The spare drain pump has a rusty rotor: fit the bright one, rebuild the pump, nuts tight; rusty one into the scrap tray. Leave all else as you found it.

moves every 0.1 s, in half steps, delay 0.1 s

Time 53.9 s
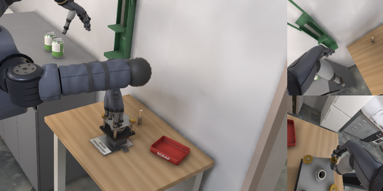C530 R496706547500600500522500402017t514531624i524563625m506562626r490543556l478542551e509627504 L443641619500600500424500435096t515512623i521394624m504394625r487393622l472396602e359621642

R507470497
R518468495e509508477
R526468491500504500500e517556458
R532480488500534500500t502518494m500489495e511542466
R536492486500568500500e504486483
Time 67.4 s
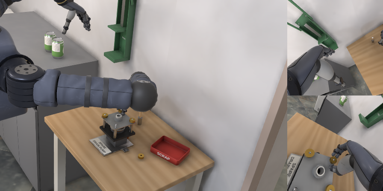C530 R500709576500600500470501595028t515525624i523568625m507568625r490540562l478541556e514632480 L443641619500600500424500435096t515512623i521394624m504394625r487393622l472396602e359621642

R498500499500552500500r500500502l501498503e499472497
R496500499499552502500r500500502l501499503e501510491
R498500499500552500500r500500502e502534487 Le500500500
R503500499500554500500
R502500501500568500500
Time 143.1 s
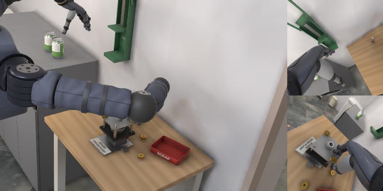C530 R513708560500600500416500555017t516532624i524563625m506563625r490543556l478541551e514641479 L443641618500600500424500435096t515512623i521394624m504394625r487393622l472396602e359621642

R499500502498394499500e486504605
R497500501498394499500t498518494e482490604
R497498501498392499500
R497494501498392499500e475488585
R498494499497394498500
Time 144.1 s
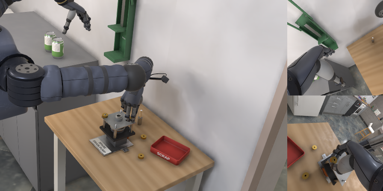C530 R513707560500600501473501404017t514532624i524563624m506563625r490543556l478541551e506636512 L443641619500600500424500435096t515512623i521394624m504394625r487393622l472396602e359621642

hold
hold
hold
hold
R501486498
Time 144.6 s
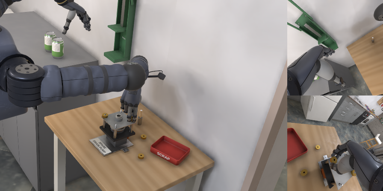C530 R513707560500600500484500401017t514532624i524563624m506563625r490543556l478541551e506636512 L443641619500600500424500435096t515512623i521394624m504394625r487393622l472396602e359621642

R501474496
R500464483500500500500e508464481 Le500498500
R501462467500506500500e513456470
R502472455502534501500e520476458
R502488448502564501500e523498438
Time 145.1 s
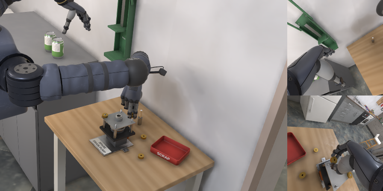C530 R513700557501600500482500402017t513532624i524563624m506564625r490543556l478541551e507629508 L443641619500600500424500435096t515512623i521394624m504394625r487393622l472396602e359621642

R505498436502582501500e526506416
R505504423502588504500e526508392
R503516422502590504500t502518494i498492498m500490496e520514383
R502530431503590502500e512522384
R501554445503584502500e503536400
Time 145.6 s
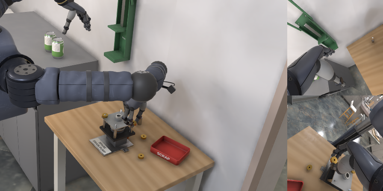C530 R514700539500600502420501439017t513532624i524563625m506564625r490543556l478541551e514630484 L443641619500600500424500435096t515512623i521394624m504394625r487393622l472396602e359621642

R501572460502578504500
R501584477501566503500
R501588491501558503500
R499588497502552501500
R499584497502548501500e492532480
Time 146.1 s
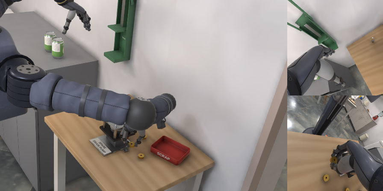C530 R514722529499600503401499510017t514532624i524563625m506564625r490543556l478541551e513644462 L443641619500600500424500435096t515512623i521394624m504394625r487393622l472396602e359621642

R498568499502538501500
R501552498502528501500t503518494
R500534500503516499500
R500520500
R500508500
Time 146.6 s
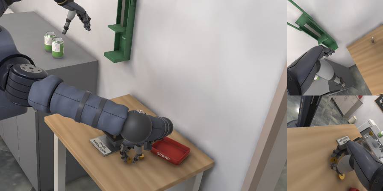C530 R514737529499600505407498536017t515532624i524563625m506563625r490543556l478541551e512649460 L443641619500600500424500435096t515512623i521394624m504394625r487393622l472396602e359621642

hold
hold
R500502500t501514496i499493498m500493497
R500504500t500505499i500498499m500498499
R498502499t500499500i500501500m500501500
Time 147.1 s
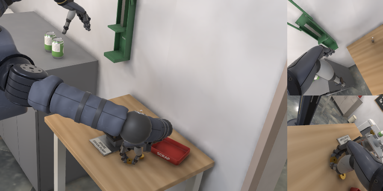C530 R514738529500600505407498536017t515532624i524563625m506563625r490543556l478541551e512649461 L443641619500600500424500435096t515512623i521394624m504394625r487393622l472396602e359621642

R500496500500504500500t500498500i500502500m500502500
R500474500499522502500t500497500i500503500m500503500
R500448500499542502500t500496500i500504500m500504500
R498430499501558503500t500496500e489454434
R498418499501566503500i499502500r500499502l500499501
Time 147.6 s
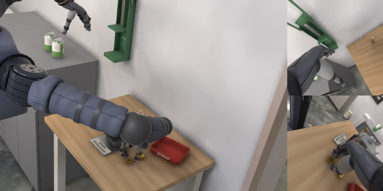C530 R514733529500600504414498551024t515528624i524567625m506567625r490543556l478541551e511646455 L443641619500600500424500435096t515512623i521394624m504394625r487393622l472396602e359621642

R498416499501570503500t500498500m500501500r500498506l501498505
R499418502499570504500r500499505l500499504
R494426508499566504500i500501500m501501500r500499503l501499506
R489436512498564503500t500499500r500498503
R486446513498562503500r500498504l501499504
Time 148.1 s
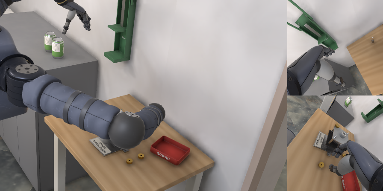C530 R513709530501600504467497594030t515525624i524569625m506570625r490541561l478539557e504634434 L443641618500600500424500435096t515512623i521394624m504394625r487393622l472396602e359621642

R484460516499560504500r500499503l500500502
R482474519501556503500
R484480520499554502500r500501501
R484484520499556502500r500501501
R482488522499558502500r500501501
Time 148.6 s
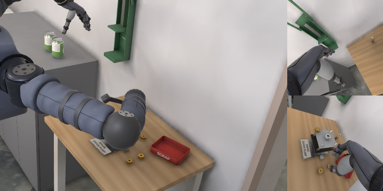C530 R509701534500600502515498599031t515524624i524570625m507570625r490539565l478539559e502632432 L443641619500600500424500435096t515512623i521394624m504394625r487393622l472396602e359621642

R482490522499560502500
R479494527500566500500
R473498535500574500500e542502594
R466502542499582502500e547502629
R463506547499588502500
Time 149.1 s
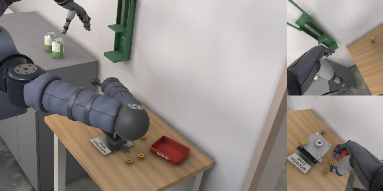C530 R503698542501600502574498567031t515524624i524570625m507570625r490540566l478539559e512633454 L443641618500600500424500435096t515512623i521394624m504394625r487393622l472396602e359621642

R458508551499592502500
R455510551499594502500e502526681
R452512552496594502500e485496677
R453510550496592502500e466460669 Le500500500
R457508548497588501500e454448644 Le500502500
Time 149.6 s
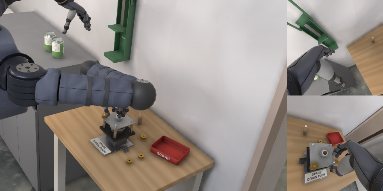C530 R491701556500600501599500487031t515524624i524570625m507570625r490540566l478539559e511633500 L443641619500600500424500435096t515512623i521394624m504394625r487393622l472396602e359621642

R463506543499578502500e453454611
R474504531499556502500e463466572
R489500512500526500500e480482532
hold
hold
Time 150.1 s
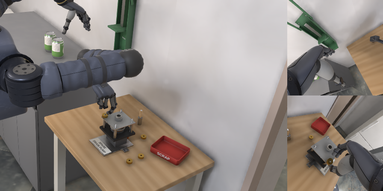C530 R484702564501600500580499440031t515524624i524570625m507570625r490540566l478539559e503626517 L443642619500600500424500435096t515512623i521394624m504394625r487393622l472396602e359621642

hold
hold
R498518503t500501500i500499500m500499500e494496508
R501536503t501505499m500498499e490494515
R502534501t500501500m500499500e494506513
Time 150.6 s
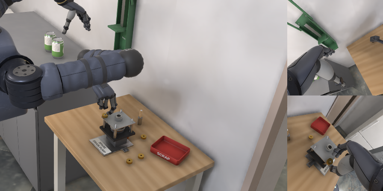C530 R484705564500600500580500441030t515524624i524569625m507569625r490540566l478539559e502625519 L443641619500600500424500435096t515512623i521394624m504394625r487393622l472396602e359622642

R500524500t501506499i500498500m500497499r500500499e498510506
R498514499t501512498i499494499m499494499r500500497l501500497
Rt500501500i500499500m500499500r500500501l501500500
Rt500495501i500502501m500503501
R501500498500502500500t499493501r500500502l500500502
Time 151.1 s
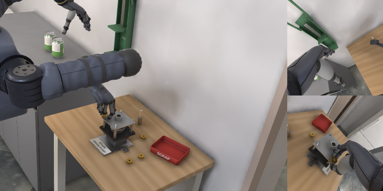C530 R484709564500600500581500441021t516531623i523566625m506566624r490540564l479539558e501627520 L443641619500600500424500435096t515512623i521394624m504394625r487393622l472396602e359621642

hold
R500500500t500503500i500496500m500496500
R500500500500498500500t500505500i500495500
R500500500500494500500t500505500i500494500m500495500
R500500500500490500500t500504500m500495500
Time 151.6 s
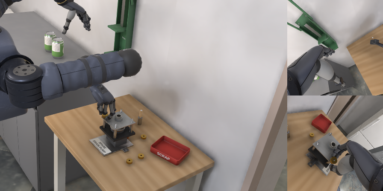C530 R484709564500600500580500440024t515527624i524566626m506566625r490540566l479539560e501627520 L443641619500600500424500435096t515512623i521394624m504394625r487393622l472396602e359621642

R500500500500480500500t500505499i500496499m500498499
R499500502502446501500t501516495i499491497m500493497r500500497l500500498
R499500502502412501500t503527490i498486495m499488494e516470467
R500500500500398500500t503528489i498486495m499486494r500500497l501500497e517460458
R500500500500394500500t503528489i497486495m499484494r500500497l501501497
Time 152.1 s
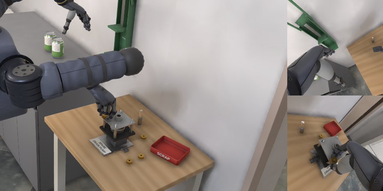C530 R484709564500600500597500477017t516531624i524562625m506564625r490540564l479539558e503623515 L443641619500600500424500435096t515512623i521394624m504394625r487393622l472396602e359621642

R502500501500394500500t502528488r500500497e522466433
R500500500500394500500t502527489m500487494r500500497l500500498e533494406
R500500500500394500500t502526490i498488496m501488495r500500497l500500498e541530380
R502500501502396501500t501523491i499489496m501489495l500500498e532534379
R502500501502394501500t501521493i499490497m501490496r500501497l500501498
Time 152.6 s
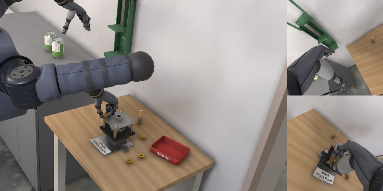C530 R484709564500600499564501577016t516531624i523561625m505563625r490540559l479540554e513621487 L443641619500600500424500435096t515512623i521394624m504394625r487393622l472396602e359621642

R502500501500400500500t500519493i499491497m501492496l500501498
R501500503501430498500t499517495i498492498m500492497l500501498e494458481
R501500503502462501500t499515495i498493498m500493497r499501499
R501500503501476503500l500501499
R501500503500480500500i499494498r500501499
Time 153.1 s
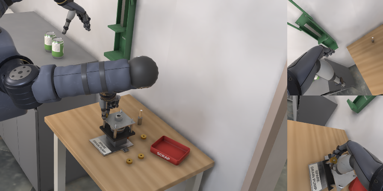C530 R484709563500600500505500600017t515530624i523561625m506563625r490541557l478541551e512614480 L443641619500600500424500435096t515512623i521394624m504394625r487393622l472396602e359622642

R501500503500480500500t500518495i499493498m500492497r500502499
R501500503500480500500t500520493i499492497m500491496
R501500503500480500500t501521493i499491497e489472524
R501500503498480499500e489470524
R502500501497480501500i498492497e491480520
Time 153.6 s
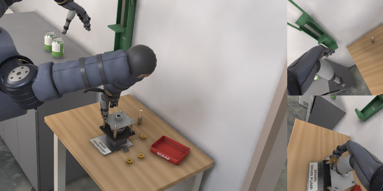C530 R484709563500600501485499599017t515530624i524561625m506563625r490543556l478542551e510607484 L443641618500600500424500435096t515512623i521394624m504394625r487393622l472396602e359621642

R502500504500480500500e497496508
R502500504501480498500e504512498
R502500504501480498500
R501500506500482500500t500523492i498491497m500491496
R501500503500482500500
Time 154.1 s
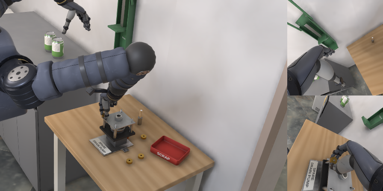C530 R484709563501600500466500594017t516530624i524561625m506562625r490543556l478542551e510608485 L443641618500600500424500435096t515512623i521394624m504394625r487393622l472396602e359621642

R501500503500480500500t499523492
R502500504500480500500i499490497
R502500504500482500500e509548480
R501500503500482500500
R501500503500482500500t499521492i498491497
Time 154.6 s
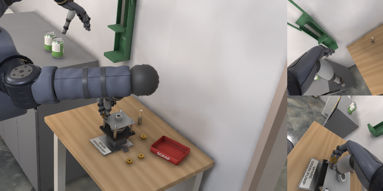C530 R484709563500600500451500587016t516530624i524561625m506562624r490543556l478542551e514621477 L443641618500600500424500435096t515512623i521394624m504394625r487393622l472396602e359621642

R502500504500482500500e503534495
R502500504500478500500t499520493i498492497m500492497
R501500503498456499500
R502500504498428499500t499521493i498491497
R501500506499408502500
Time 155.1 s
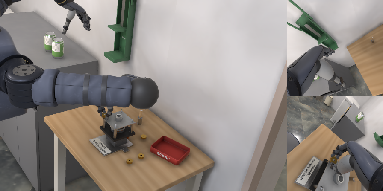C530 R484709563501600500426501567016t515531624i524561625m506563625r490543556l478542551e514633478 L443641618500600500424500435096t515512623i521394624m504394625r487393622l472396602e359621642

R499500504499398502500e492530575
R499500504500394500500
R499500504498392499500e479510597
R498500503498392499500
R498502503498392499500e470496593
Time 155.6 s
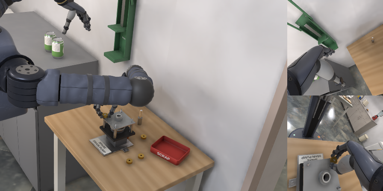C530 R484709563500600501401500487016t515531624i525562625m506563625r490543556l478542551e512638496 L443641618500600500424500435096t515512623i521394624m504394625r487393622l472396602e359621642

R498500503498392499500t498519494
R498500503498392499500e467492572
R496500502498392499500
R496500502499392497500t499517494e472480551
R496502502499392497500i498491497
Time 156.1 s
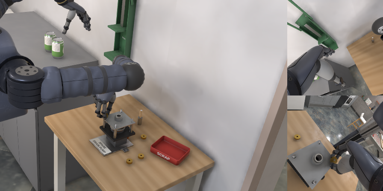C530 R484709564499600501467501406016t515531624i525562625m505563625r490543556l478542551e503635518 L443641619500600500424500435096t515512623i521394624m504394625r487393622l472396602e359621642

R497502501499394497500t499516495m501492497
R497500501498418499500e491480513
R497500501498458499500t499517494
hold
hold
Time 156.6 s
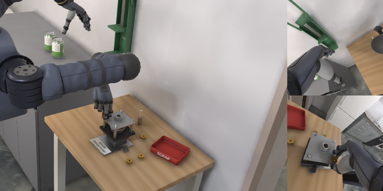C530 R484709564499600500534501406017t514531624i525561625m507564625r490543556l478542551e501631521 L443641619500600500424500435096t515512623i521394624m504394625r487393622l472396602e359621642

hold
R497500501498512499500t500509498i498496499m500495499
R498500499498528499500t501500500i500499500m500499500
R498500499501560498500t500498500i500501500m500501500
R498500499501590498500t500497500i500503500m500503500e510520485
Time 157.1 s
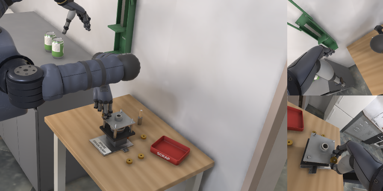C530 R484709564500600500519500402019t514530624i525562626m507565626r490543556l478542551e501633520 L443641619500600500424500435096t515512623i521394624m504394625r487393622l472396602e359621642

R498502499500602500500t500497500i500504500m500504500
R500500500500606500500t500497500m500503500e522520462
R500500500500606500500
R503500499502604501500i500502500r500499501l500499501e529508440
R501500498502604501500r500499502
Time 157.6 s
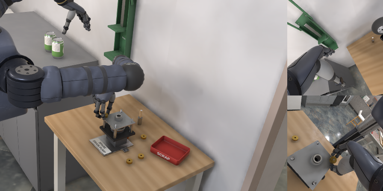C530 R483709564501600500437500423026t514526624i525566626m507569626r490543556l478542551e505638513 L443641619500600500424500435096t515512623i521394624m504394625r487393622l472396602e359621642

R501500498500606500500t501500500i499501500l500500503e531502417
R499500497500606500500i499501500r500498506l500499503
R501498498500604500500t501499500l501499503e523492404
R501498498502604501500
R499500497503602499500r500500502l500500502e511476413
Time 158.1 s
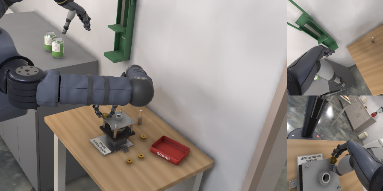C530 R484709564500600499402500521028t514526624i524568626m507569626r490540562l478540555e514637486 L443641619500600500424500435096t515512623i521394624m504394625r487393622l472396602e359621642

R497502498503592499500r500500502l500500502
R498498499500584500500r500500502e501458457
R499498502500572500500r500500502l500500502e498444479
R499498502502556501500r500500502e494436501
R497500501502544501500
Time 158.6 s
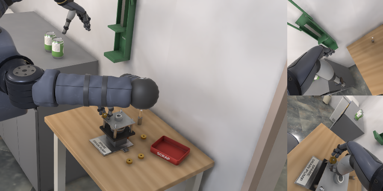C530 R484709564500600500446501584028t514525624i524568626m507569626r490540565l478540558e514624476 L443641619500600500424500435096t515512623i521394624m504394625r487393622l472396602e359621642

R498500499500540500500l501500501e493450514
R498500499500540500500l501499501e497480501
R498500499499542502500
R500500500499550502500
R503500499500560500500
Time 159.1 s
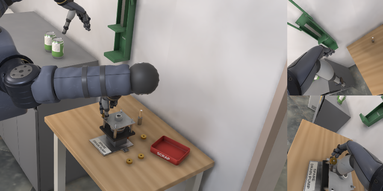C530 R483709564500600499483501599029t514525624i524568626m507569626r490540566l479539559e514622475 L443641619500600500424500435096t515512623i521394624m504394625r487393622l472396602e359621642

R503500499501566498500
R502500501501578498500e504552512
R503500502500594500500m499497499
R501500503500602500500e496540573
R499500502498606499500
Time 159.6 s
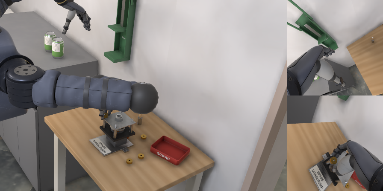C530 R484709564499600500554500584028t514525624i524568626m506568625r490540566l479539559e514636481 L443641618500600500424500435096t515512623i521394624m504394625r487393622l472396602e359621642

R499500502498606499500e483534602
R497502501498606499500
R497500501498606499500m500501500e473520596
R498502499497606501500e469482595
R500500500497606501500e466450591
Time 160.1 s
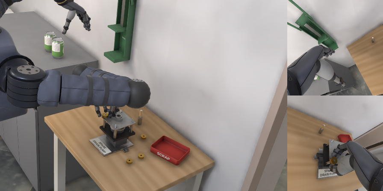C530 R484709564500600501600500509028t514525624i524568626m506568625r490540566l479539559e510643501 L443641619500600500424500435096t515512623i521394624m504394625r487393622l472396602e359621642

R499500502497604501500e467436579
R497500501497574501500e476456552
R500498500500532500500
R501500498
hold
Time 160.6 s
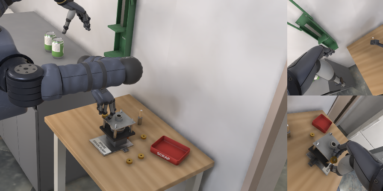C530 R484709564500600500580500440029t514525624i524568626m506569625r490540566l479539559e503633517 L443641619500600500424500435096t515512623i521394624m504394625r487393622l472396602e359621642

Rt501501500i500498500m500499500
R499498502500498500500t501504500i500494500m500495500e498490503
R500498500500496500500e498482503
R500500500500492500500t500504500i500495500m500495500e498480503
R500500500499486502500t500503501i499498500m500501500e496480502
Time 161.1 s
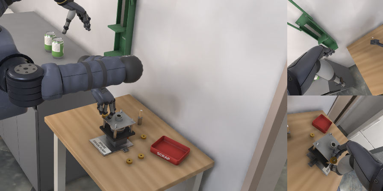C530 R484709564500600500581500442021t515528624i524563626m506565625r490540566l479539559e503630518 L443641619500600500424500435096t515512623i521394624m504394625r487393622l472396602e359621642

R500500500500458500500t500499500i499498499m500499499
R500500500500420500500t500508498i499495498m500495498r500500499l500500499
R500498500500400500500t501516495i499491497m500491497r500500497l500500497
R499498497500394500500t501521493i499489497m500490497l501500497
R499498497500394500500r500500497e525466432
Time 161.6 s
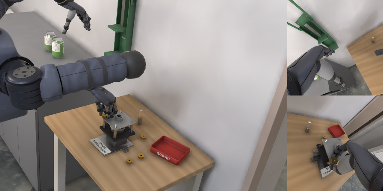C530 R484709564500600500600500501017t516530624i524561625m506563625r490540564l479539557e507623509 L443641619500600500424500435096t515512623i521394624m504394625r487393622l472396602e359622642

R499498497500394500500i498490497m499491497r500500497l501501498
R499500497502394501500l500500498e528486403
R502500497502396501500r500500497l500500498e528508386
R504500498502396501500m500491496r500500497l500500498
R504498498502396501500e501466435
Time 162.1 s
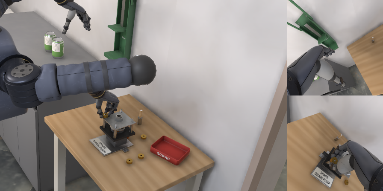C530 R483709564500600499553501585016t516531624i524560625m506563625r490540560l479540554e513620484 L443642619500600500424500435096t515512623i521394624m504394625r487393622l472396602e359622642

R504498498503420499500t500518494r500501497l500501498
R504500501503454499500
R504500501500474500500
R504498501499480502500t499517494i499491497m500492497r499501499l500501499
R504498501499480502500
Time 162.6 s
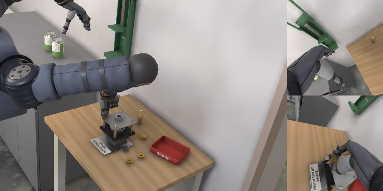C530 R483709563500600500502500600016t517531624i524560625m506563625r490541557l478541552e512613481 L443641619500600500424500435096t515512623i521394624m504394625r487393622l472396602e359621642

R504500501500480500500r500501499
R503500502500480500500r500502499e489476519
R504498501500480500500e489478519
R504500501500480500500e493484514
R503500502500480500500e497494508
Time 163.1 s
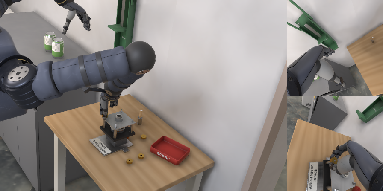C530 R483709563500600500480500598016t516530624i524560625m507563625r490543556l478542551e509605486 L443641619500600500424500435096t515512623i521394624m504394625r487393622l472396602e359621642

R506498502500482500500e501506498
R505500503500482500500e508520488
R504500505500482500500
R505498503500482500500
R505498503500482500500
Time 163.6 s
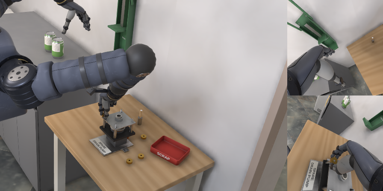C530 R483709563500600500462500593016t516530624i524560625m507562625r490543556l478542551e512613481 L443641618500600500424500435096t515512623i521394624m504394625r487393622l472396602e359621642

R505500503500482500500t499519494
R505498503500482500500e509546480
R505498503500482500500
R505500503500482500500e505540489
R505500503500482500500
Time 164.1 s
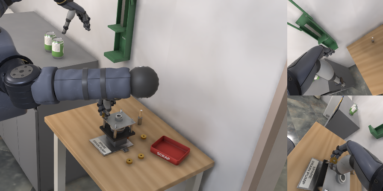C530 R483709563501600500446500584016t517530624i525560625m507562625r490543556l478542551e514624476 L443641618500600500424500435096t515512623i521394624m504394625r487393622l472396602e359621642

R505498503499482502500e503536495
R505500503499458502500e504560501
R505500503500424500500
R505500503500404500500t498517495
R504500505499396502500
